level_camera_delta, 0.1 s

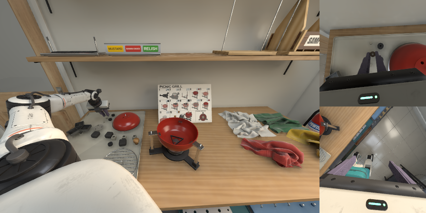R 308 123 -43, 0 100 0, 64 0 -77, 128. L -428 478 702, -7 87 49, 99 0 16, 19. Base. Head 50 30. Camera 1381, 0 50 87, 100 0 0

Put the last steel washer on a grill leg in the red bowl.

R500500500 L534479475501520500490 B500500500
